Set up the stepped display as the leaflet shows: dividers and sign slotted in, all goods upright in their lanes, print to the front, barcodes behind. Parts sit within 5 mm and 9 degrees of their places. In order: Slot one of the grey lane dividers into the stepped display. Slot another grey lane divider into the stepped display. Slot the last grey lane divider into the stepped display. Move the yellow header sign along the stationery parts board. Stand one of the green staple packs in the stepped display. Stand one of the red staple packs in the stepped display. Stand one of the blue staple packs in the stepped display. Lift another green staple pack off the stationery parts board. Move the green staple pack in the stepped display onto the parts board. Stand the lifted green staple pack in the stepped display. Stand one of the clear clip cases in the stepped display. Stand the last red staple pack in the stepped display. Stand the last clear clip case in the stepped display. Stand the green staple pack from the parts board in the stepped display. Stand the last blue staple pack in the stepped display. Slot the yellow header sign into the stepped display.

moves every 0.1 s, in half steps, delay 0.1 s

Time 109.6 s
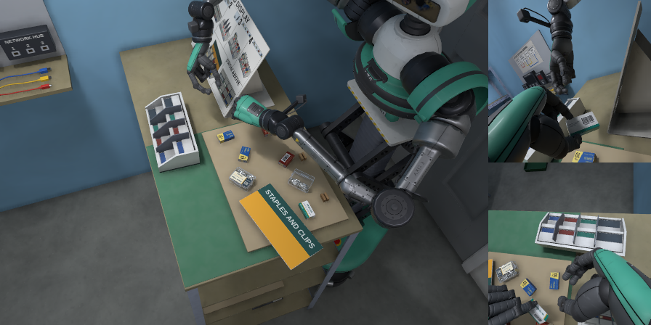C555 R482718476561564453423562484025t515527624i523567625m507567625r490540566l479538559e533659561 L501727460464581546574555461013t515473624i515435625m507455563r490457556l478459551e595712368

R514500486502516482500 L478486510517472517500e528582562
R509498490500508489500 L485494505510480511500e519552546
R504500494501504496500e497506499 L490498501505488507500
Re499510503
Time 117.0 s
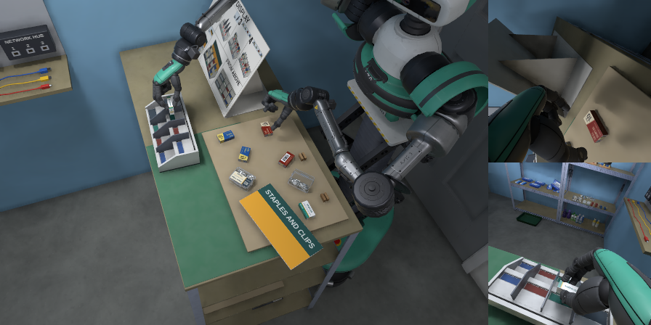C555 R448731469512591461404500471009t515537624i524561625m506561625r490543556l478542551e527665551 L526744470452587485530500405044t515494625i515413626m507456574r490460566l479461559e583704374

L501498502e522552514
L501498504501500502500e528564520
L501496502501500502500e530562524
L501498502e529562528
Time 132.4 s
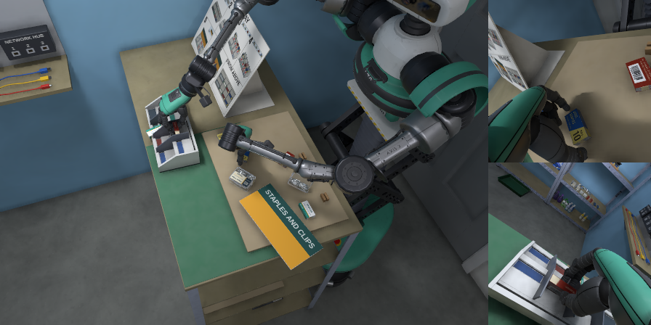C555 R452742456501600499405501470009t515535624i524559625m507559625r490543556l478542551e522665530 L505756442500600500477500403044t515494625i515413626m507456574r490460566l478461559e573706389

hold
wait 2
L500500500
Rt500506499i499497499m500496499 Lt500497500i500504500
Rt499500500i500499500m500499500
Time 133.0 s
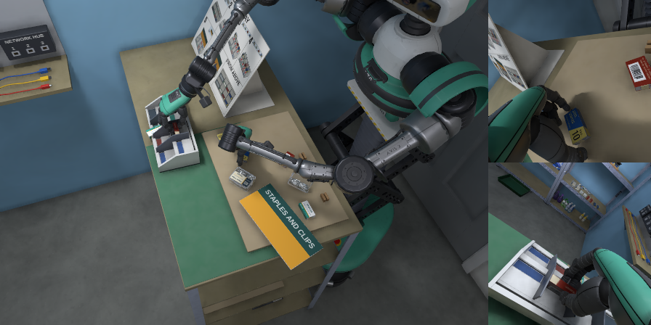C555 R452742456501600499405500470009t515535624i524559625m507559625r490543556l478542551e522665530 L505756442500600500477500403044t515494625i515413626m507456574r490460566l478461559e573706389

Rt500499500i500501500m500501500 Li500504500
Rt500499500i500502500m500502500 Lt500498500i500504500
Rt500499500i500503500m500503500 Lt500498500i500505500
Rt500498500i500503500m500503500 Lt500498500i500505500
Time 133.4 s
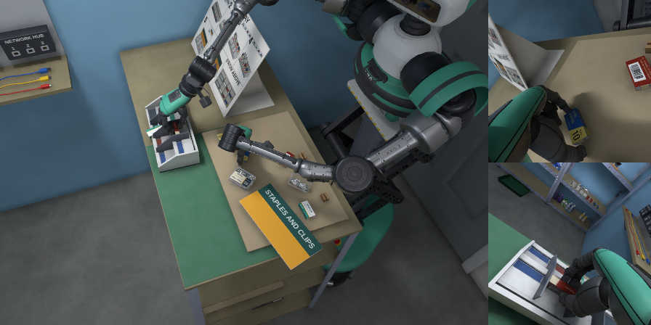C555 R452742456501600499405500470013t515533625i524562625m507561626r490543556l478542551e522665530 L505756442500600500477500403037t515490625i515420626m507456574r490460566l478461559e573706389

Rt500497500i500503500m500503500 Lt500497500i500505500
Rr500500503l500500502 Lt500497500i500505500
Rt500498500r500499504l500499503 Lt500496500i500505500
Rr500498507l501497504 Lt500498500i500503500
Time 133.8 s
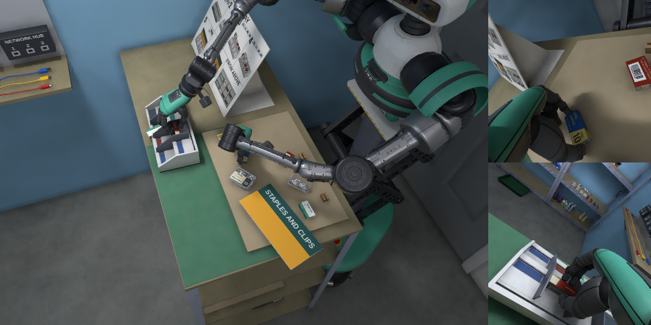C555 R452742456501600499405500470019t514530625i524564625m507564626r490543558l478542552e522665530 L505756442500600500477500403033t515489625i515424626m507456574r490460566l478461559e573706389

Rr500499504l501498505 Lt501493499i501508499m500500498r500500498l501499498
Rt501499500r500500503l500500503 Lt501488499i501512498m500500497r500500497
Rr500500502l500500503 Lt501487499i502513498m500500497r500500497l501499497
Rr500500502 Lt501485498i502515497m500500497r500500497
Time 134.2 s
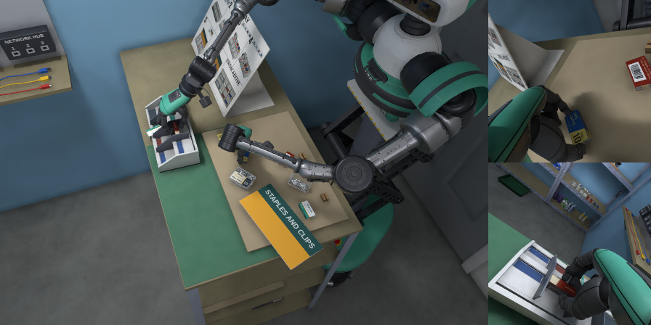C555 R452742456501600499405500470020t515529625i524564625m507564626r490541564l478539558e522665530 L505756442500600500477500403032t515487625i515425626m507456571r490460563l479460557e573706389

Lm500500497r500500497l500500498
Rr500499501l501500501 Lm500500497r500500497l500500498
Rr500499501 Lm500500497r500500497l500500498
R502494499t500498500i500503500m500503500 L500488500
R502484499 L500468500m500500497r500499497l500499498
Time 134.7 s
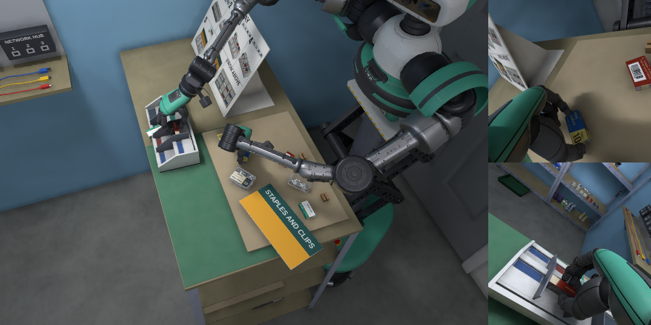C555 R452742456501600499405500470020t515529625i524564625m507564626r490541565l479539559e522665530 L505756442500600500477500403031t515487624i515425625m507456567r490460560l479460554e573706389

R502470499t500498500i500502500 L501448502500494500500
R503458501500498500500 L501438504501486497500m500500497l500499498
R509450501501492497500 L503444508504474492500
R516450503501486496500 L501460510504460488500m500499498r500499499l500499499
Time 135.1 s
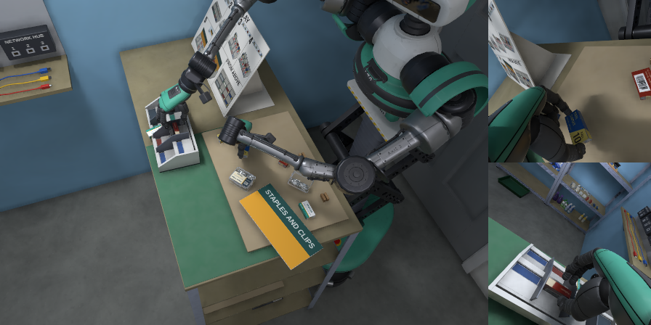C555 R452737456501600499405500470025t515527625i524567625m507567626r490540566l479539559e523663531 L505747443500600500481500402031t515487624i515425625m507456564r490459557l478459552e573704387

R523456505502480493500 L500476513505450485500
R531468504504474492500e507486525 L500482513507448485500e519504474
R537476504501468491500e507490527 L500486513512448485500r499498500
R540480505501464491500 L500486511514448485500
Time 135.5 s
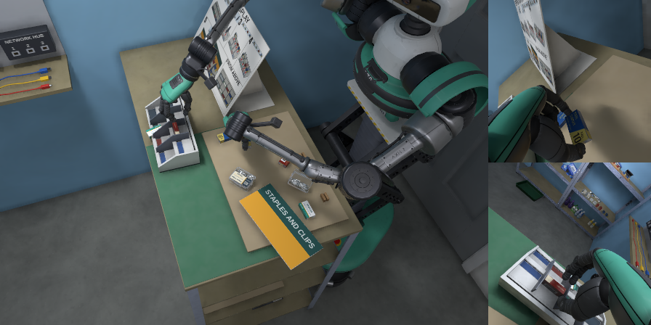C555 R457728457505600501410505457026t515527625i524567625m507567626r490540566l479539559e524660536 L506741445510599506515504401032t515487624i515425625m507455562r490458556l478458551e576704383

R541482507501464491500 L501488510515448482500
R543486508499464492500 L502488512515450482500
R543488508499464492500 L502486512517450483500
R542486506497464492500 L501486510521450482500
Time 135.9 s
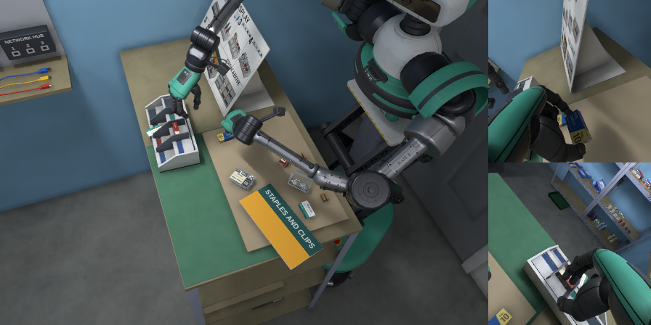C555 R466724458511599504425510435026t515527625i524567625m507567626r490540566l479539559e525660543 L506738448517596521551509415032t515487624i515425625m507455562r490457556l478458551e581707378

R542486506495464493500 L503488509523452481500
R542486506496464495500 L503488509526454482500
R541486507496464495500 L503488509526454482500
R542488506494464496500e505508520 L505488509528454482500
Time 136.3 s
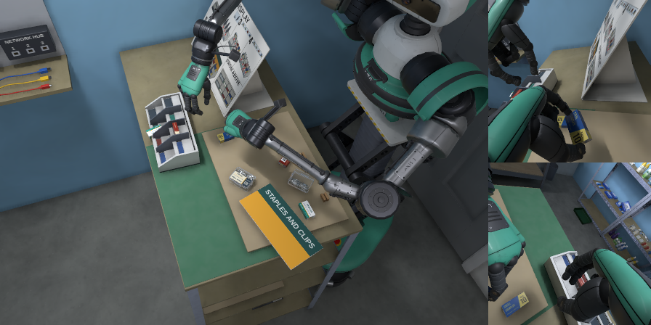C555 R475721459514599504446511417026t515527625i524567625m507567626r490540566l479539559e527663549 L506735451518589542579512440032t515487624i515425625m507455562r490457556l478458551e587711374

R543486508492464496500e505508520 L503488509531456480500
R543486508490464497500e507510521 L503490509533458480500e533514486
R543486508490464497500 L506492511534460482500
R541486509489464498500 L506488511534462484500
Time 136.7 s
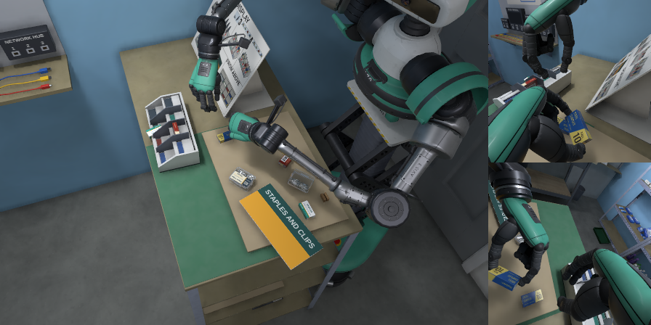C555 R484719461515599503470508405026t515527625i524567625m507567626r490540566l479539559e528665554 L506732453512575565595509471032t515487624i515425625m507455562r490457556l478458551e594715371

R543488508489466498500 L507492513538462480500
R543486508487466498500 L507490513540462482500
R541486507487466498500 L506490511540464482500
R543488508485466499500 L507490513541468483500
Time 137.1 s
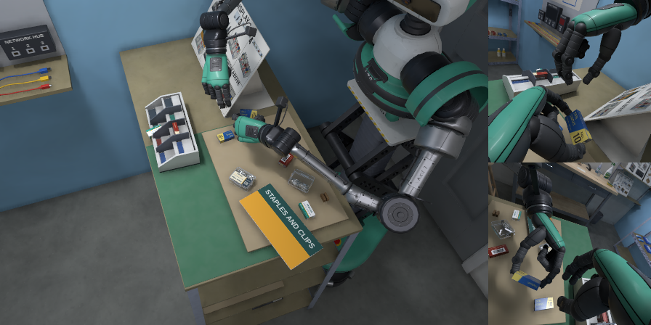C555 R494716462515599498496499400026t515527625i524567625m507567626r490540566l479539559e530668558 L507729456499554584600500501032t515487624i515425625m507455562r490457556l478458551e602720370

R539488508485470499500 L505490513543470485500
R534488507487474498500 L505492515543470485500
R527490505489480500500 L505492513538476487500
R518494504494486500500 L503494509526484491500
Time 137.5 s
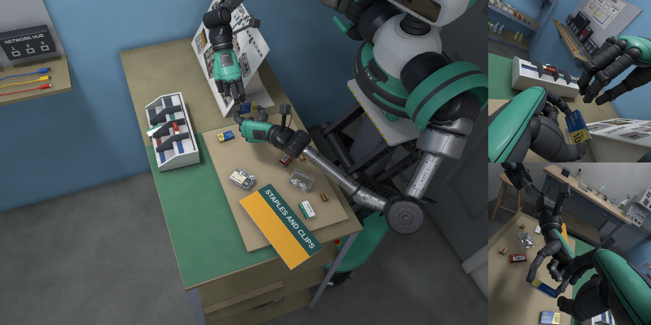C555 R502713464517598491518488402026t515527625i524567625m507567626r490540566l479539559e531671561 L507727459483527595596485522032t515487624i515425625m507455562r490457556l478458551e610729375

R510498503497492499500 L502496506515490495500
hold
hold
hold
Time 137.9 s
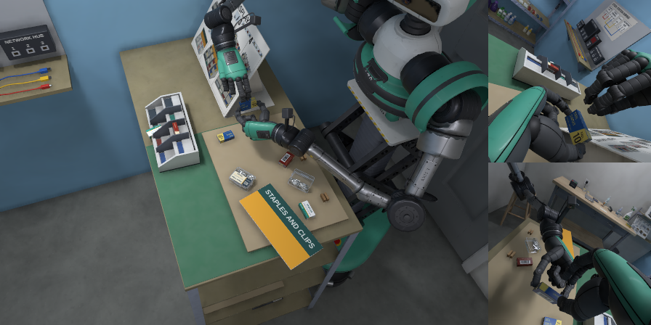C555 R504712464518598489525485404026t515527625i524567625m507567626r490540566l479539559e532672562 L508725460475515596593477528032t515487624i515425625m507455562r490457556l478458551e614734380

hold
R510514503e505498509
R517528505502502499500e505498509
R517536505
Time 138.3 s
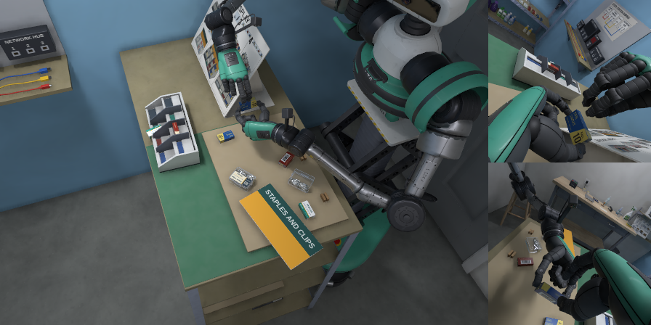C555 R506714464518598489525485404026t515527625i524567625m507567626r490540566l479539559e532672563 L508726460476515596593477528032t515487624i515425625m507455562r490457556l478458551e614734380

R511536502
R508532499
R506524498
R504514499
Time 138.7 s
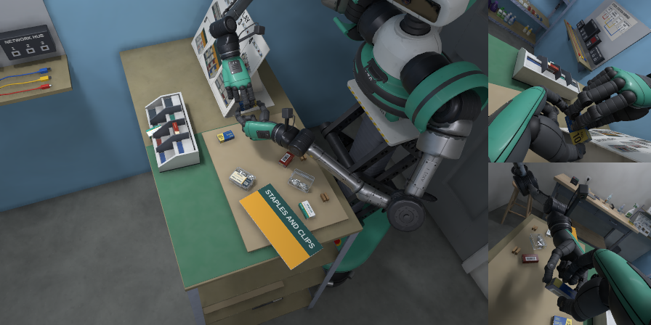C555 R508721465518598490524486404026t515527625i524567625m507567626r490540566l479539559e533674564 L508726460476515596593477528032t515487624i515425625m507455562r490457556l478458551e614734380

hold
hold
hold
Rt500506500i500495500m500494500 Lt502486498i501514497r500500499
hold
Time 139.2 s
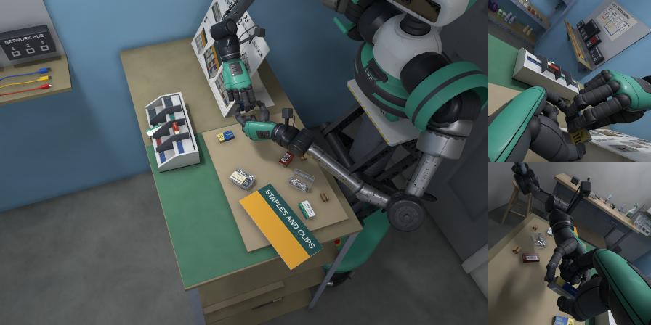C555 R508723465518598490524486404025t515527625i524567625m507567626r490540566l479539559e533674564 L508726460476515596593477528032t515487624i515425625m507455562r490457556l478458551e614734380

Rt500506500i500495500m500494500
Rt500505500i500494500m500494499
Rt500505500i500495500m500494500
Rt500500499i500494500m500494500
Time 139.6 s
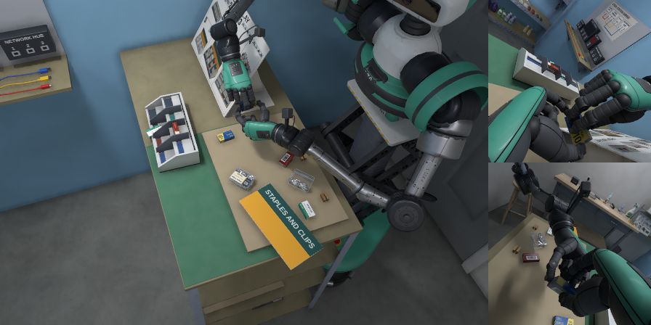C555 R508723465518598490524486404011t515533625i524560626m507559626r490540566l479539559e533674564 L508726460476515596593477528032t516488624i515426625m507455562r490457556l478458551e614734380

Rt500504499i499498499m499498499
Rt501510497i499497498m499497497r500500499l500500499
Rt501516496i499496498m499495497r500500497l500500497
Rt501515495i499494498m500494497
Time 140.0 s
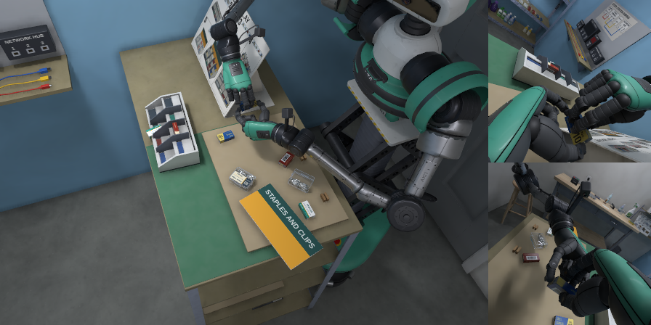C555 R508723465518598490524486404010t515534625i524558625m506558626r490540565l479539559e533674564 L507726460476515596593477528032t516488624i515426625m507455562r490457556l478458551e614734380

Rr500500497l501500497
Rm499493497r500500497
Rt501513496l501501498 Lt500485499
Rr500500497l500500498
hold
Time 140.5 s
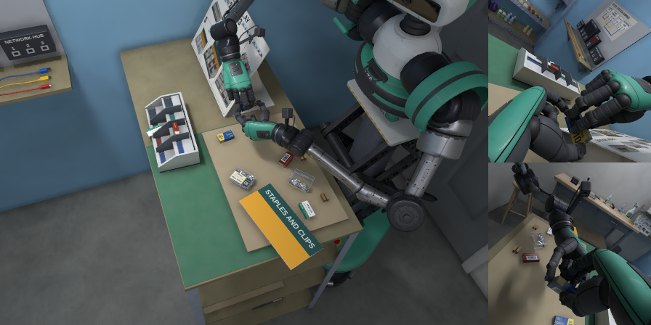C555 R508723465518598490524486404009t515535624i524558625m506558626r490540560l479540555e533674564 L508726460476515596593477528032t516488624i515426625m507455562r490457556l478458551e614734380

Rr500501497l500500498 Lt500493499i501507499
Lt500500499i500501500
Lt500501500i500499500
Rr499501499l500501499 Lt500501500i500499500
Lt500502500i500498500
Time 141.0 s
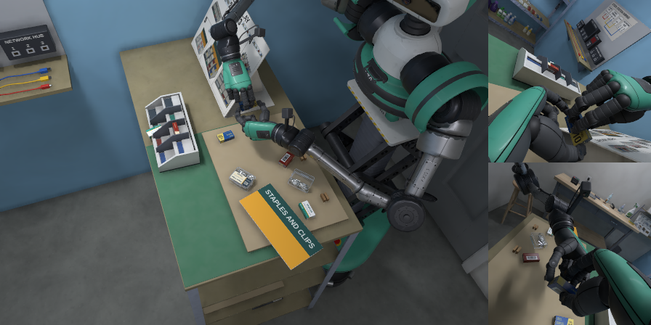C555 R508723465518598490524486404009t515534624i524558625m506558626r490541557l479540552e533674564 L508726460476515596593477528035t516489624i515424625m507455562r490457556l478458551e614734380

Lt500503500i500498500
Rr500501499l500501499 Lt500507500i500489500m500501504r500502504l501502502
Lt500505500i500490500m500502507r500501504l500501503
Lt499501500m500501508r500502507l501502505
Lm500500506l500501504
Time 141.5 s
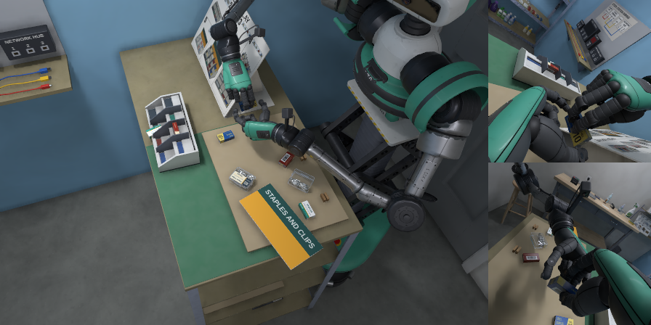C555 R508723465518598490524486404009t515534624i524558625m506558626r490542556l478542551e533674564 L508726460476515596593477528045t516495624i515413625m507457568r490458559l478459554e614734380

R498494501 L504498488m500500505r500500503
R496482501 L511494464498500501500r500500502l500500502
R489476498504506501500 L519496445491504503500r500500502
R480480490509514501500 L524500436479510507500l501500502
